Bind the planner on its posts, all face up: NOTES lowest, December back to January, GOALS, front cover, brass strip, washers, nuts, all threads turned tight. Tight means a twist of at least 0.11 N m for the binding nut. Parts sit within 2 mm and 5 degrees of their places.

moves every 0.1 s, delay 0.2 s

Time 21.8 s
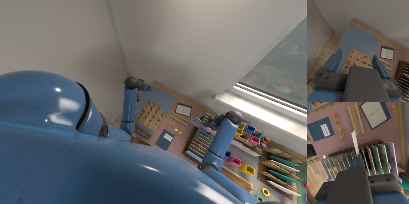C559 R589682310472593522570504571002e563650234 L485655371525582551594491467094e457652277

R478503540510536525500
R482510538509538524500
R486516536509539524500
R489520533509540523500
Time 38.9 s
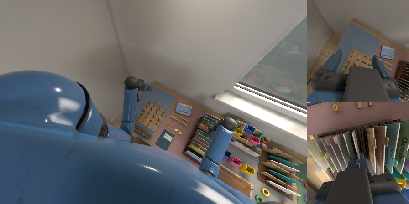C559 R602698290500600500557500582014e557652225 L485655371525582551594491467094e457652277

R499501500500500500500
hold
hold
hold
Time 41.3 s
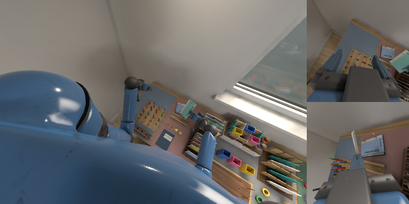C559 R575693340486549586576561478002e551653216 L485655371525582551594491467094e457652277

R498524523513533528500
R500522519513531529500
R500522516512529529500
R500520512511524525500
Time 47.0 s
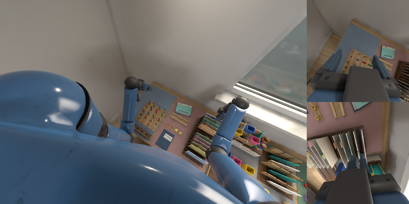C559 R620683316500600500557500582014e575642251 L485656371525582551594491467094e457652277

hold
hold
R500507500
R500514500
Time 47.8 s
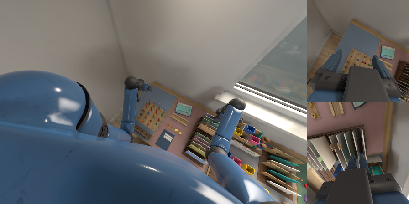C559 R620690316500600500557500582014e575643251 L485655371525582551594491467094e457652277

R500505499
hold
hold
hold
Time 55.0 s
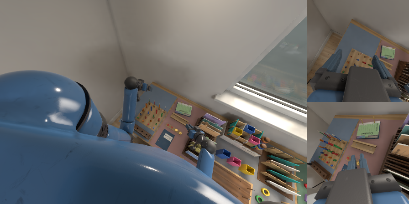C559 R567691302484573567599514508014e539649193 L485655371526582551594491467094e457652277

R527498459479469476500
R528502460478470478500
R528506463478471482500
R527508467478473486500
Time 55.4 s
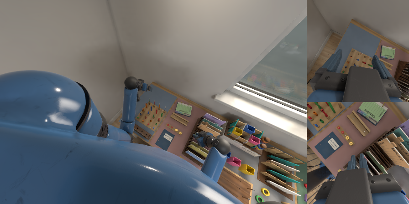C559 R577689283490594534584490553014e539650198 L485655371526582551594491467094e457652277

R523509473480477489500
R519510479483483492500
R511509489490491496500
R504507498
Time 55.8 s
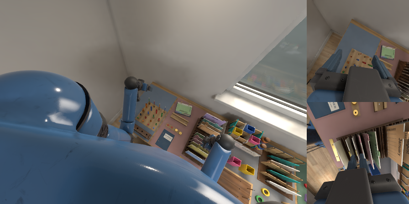C559 R586693270499600503559498580014e543652204 L485655371525582551594491467094e457652277

hold
hold
hold
hold
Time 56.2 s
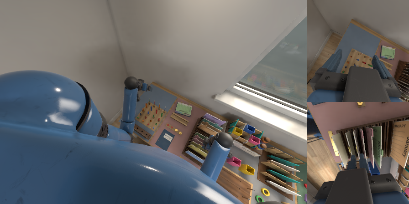C559 R587695270500600500558500582014e544652205 L485655371525582551594491467094e457652277

hold
hold
R500500501
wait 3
R500506499
R500513499500499500500
R500519499
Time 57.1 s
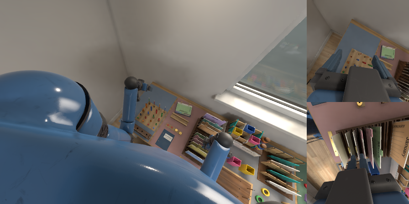C559 R587696270500600500558500582014e544652205 L485655371525582551594491467094e457652277

R500520500
R500516500
R500510500500500500486
R500504500
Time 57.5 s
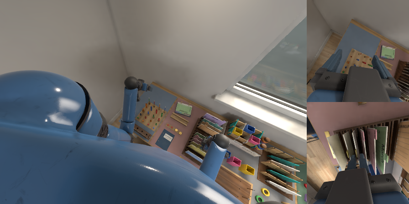C559 R587704270500600500557500582014e543652204 L485655371525582551594491467094e457652277

hold
hold
hold
hold
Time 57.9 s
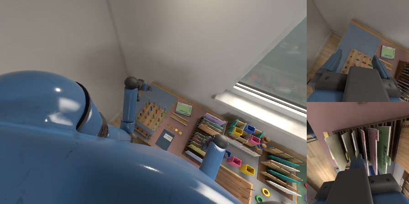C559 R588705270500600500557500582002e543652204 L485655371525582551594491467094e457652277

R500499500
R500494500
R500487500
R500481499
R497476501501500501500
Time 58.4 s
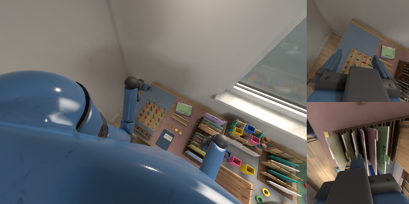C559 R588702270500600500557500582002e543652204 L485655371525582551594491467094e457652277

R485469508505501505500
R472464517510502510500
R463463524514505516500
R460466529516511521500
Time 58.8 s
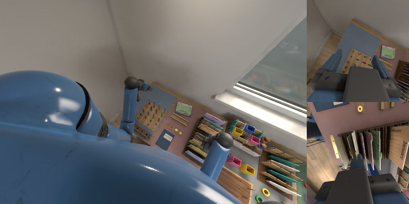C559 R581689274493599508558497581002e543652204 L485655371525582551594491467094e457652277

R463474534515520524500
R470482537514529526500
R478493541513534527500
R484502545512536527500
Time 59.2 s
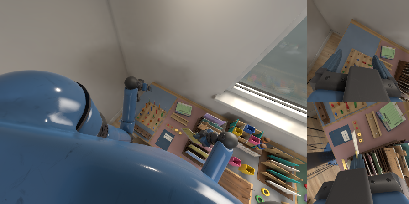C559 R566677288469588536579503561002e543652204 L485655371525582551594491467094e457652277

R491510549511537527500
R496517550511538526500
R501522552511538526500
R505525552511537527500
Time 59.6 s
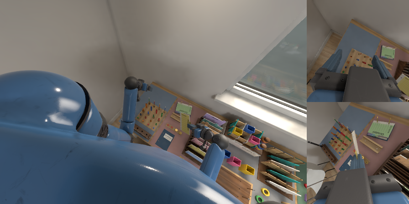C559 R562681310467565568594531515002e542651200 L485655371525582551594491467094e457652277

R508527551511536527500
R510529549511536527500
R512529547511535528500
R513529543512534529500
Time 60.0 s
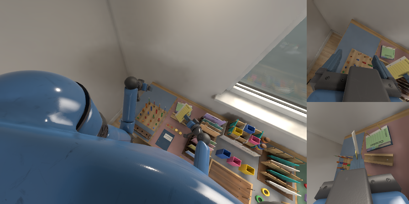C559 R565693332490542590571567477002e547652204 L485655371525582551594491467094e457652277

R514528538512533530500
R514526533512531531500
R513523527511527529500
R510520520509523524500
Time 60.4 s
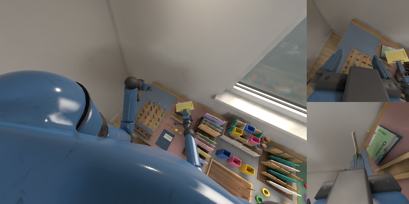C559 R571704349520526594519593470002e552653223 L485655371525582551594491467094e457652277

R507514512505514514500
R504508506501504505500
R501503502500500501500
R500501499
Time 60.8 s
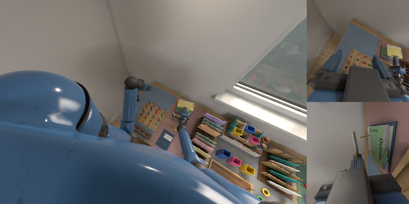C559 R574710355535524591492597477002e552651236 L485656371525582551594491467094e457652276

hold
hold
R501501500
R501503500
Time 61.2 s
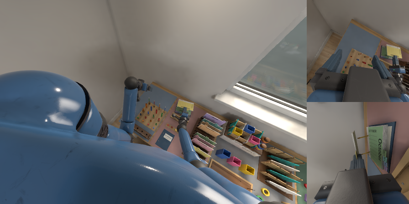C559 R574711355535524591491597477002e552650237 L485655371525582551594491467094e457652277

R501506499
R501510499
R500515500
R500518500499500500500
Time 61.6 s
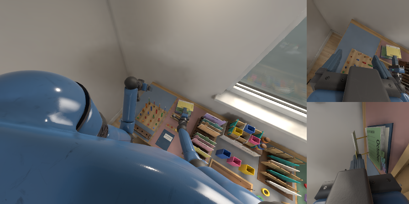C559 R574715355535524591492597478002e552650239 L485655371525582551594491467094e457652277

R500519501497500501500
R500517501496500502528
R500510500
hold
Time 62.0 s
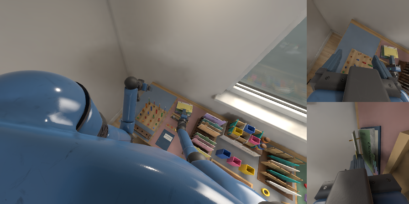C559 R574721355534527590490596475002e552647248 L485656371525582551594491467094e457652277

R500500500
hold
hold
R500500499
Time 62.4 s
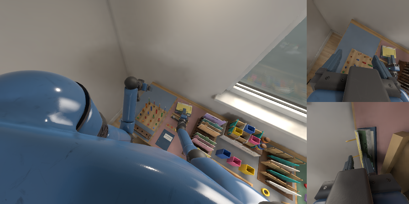C559 R574722355534528590490596474030e552647249 L485655371525582551594491467094e457652277

R499499495
R497497491
R494495484
R492492479500499498484
R493486481497493492500
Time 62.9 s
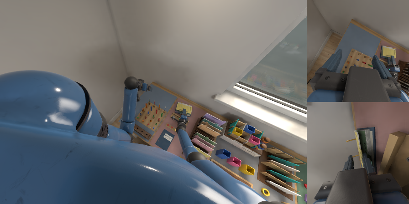C559 R573721351534528590490596474030e552649241 L485656371525582551594491467094e457652276

R495480486494486484500
R498474489491480477500
R501471492490476472500
R504468492489474469500
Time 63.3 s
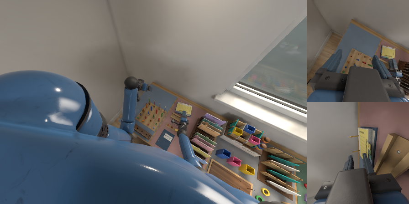C559 R571715345526530592510594467023e552653223 L485655371526582551594491467094e457652277

R507468491488473468500
R510467490487471469500
R514467488486470469500
R518470485485470469500
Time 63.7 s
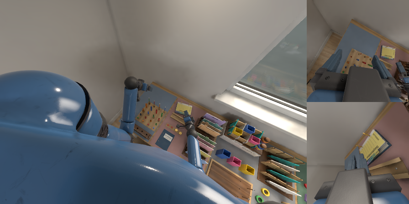C559 R573702341504541591563569466014e550653214 L485655371526582551594491467094e457652277

R522472483485470470500
R526475481484470471500
R529478479483470472500
R531482476481469473500
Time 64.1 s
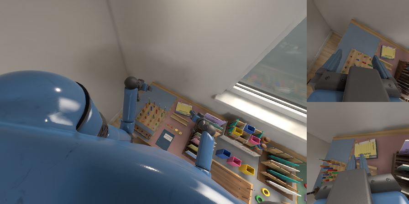C559 R582688334489563577596526492014e552653218 L485655371526582551594491467094e457652277

R533487474479468475500
R534493473478468477500
R534498472477469480500
R532502472476471483500
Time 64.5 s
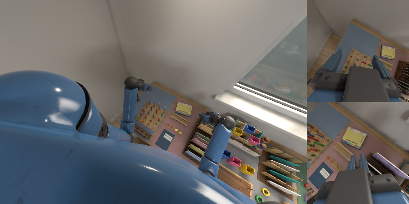C559 R595681322488587549593492537014e561651231 L485655371526582551594491467094e457652277

R529505474477474487500
R524507478479478490500
R519508482483483493500
R511508491490490496500
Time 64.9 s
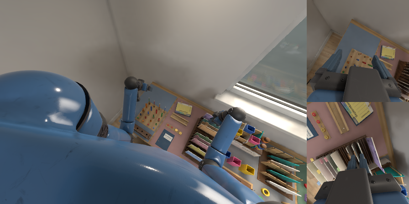C559 R609683309496599513567493574014e568648240 L485655371525582551594491467094e457652277

R504506498
R500504500
R499501500
hold
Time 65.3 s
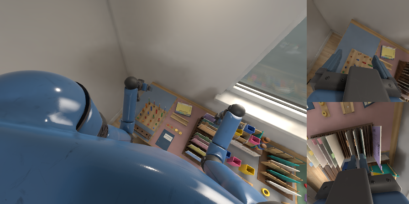C559 R613686306500600500557500582014e569647242 L485656371525582551594491467094e457652277

hold
R500507500
R500514500
R500518500
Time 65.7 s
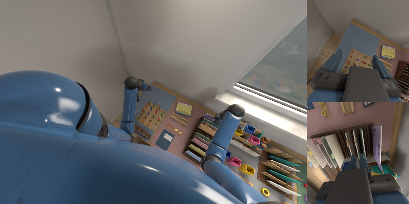C559 R613687306500600500557500582014e569647242 L485655371525582551594491467094e457652277

R500519500
R500516500
R500510500500500500486
hold
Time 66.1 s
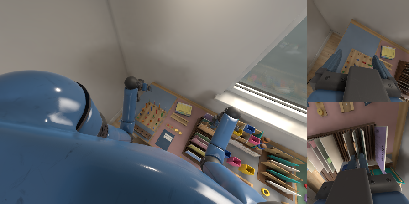C559 R613695306500600500557500582014e568648240 L485655371525582551594491467094e457652277

hold
R500500500
hold
hold
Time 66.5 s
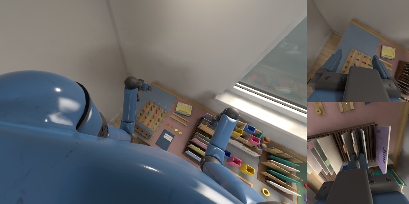C559 R613696306500600500557500582003e568648240 L485655371525582551594491467094e457652277

R500499500
R500494500
R500488500
R500481500
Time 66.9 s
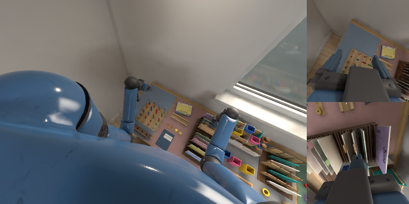C559 R613695306500600500557500582002e568648240 L485655371525582551594491467094e457652277

R497476502501500501500
R485476510506502507500
R472478520511505513500
R464477528513509519500
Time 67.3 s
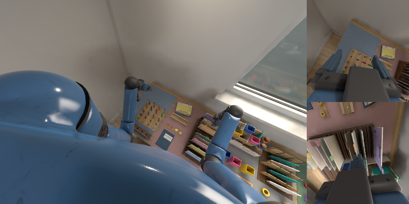C559 R610686308496600504558499581002e569647242 L485655371525582551594491467094e457652277

R461476533513513523500
R463480537513520526500
R466487539513527527500
R470496538513532527500
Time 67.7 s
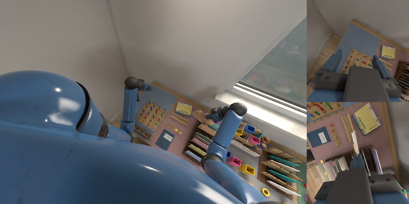C559 R593676324466589531577507564002e569647243 L485656371525582551594491467094e457652277

R473505535512535526500
R477513532511537526500
R480518530510538525500
R483523527509538525500
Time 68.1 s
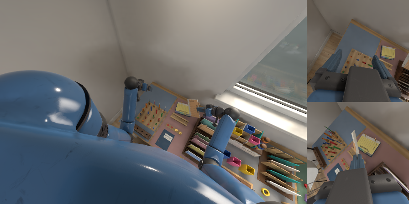C559 R583678338461569561592528527002e563650235 L485655371525582551594491467094e457652277

R486527524509539525500
R489530520509538525500
R491531516510537526500
R493530512511536527500
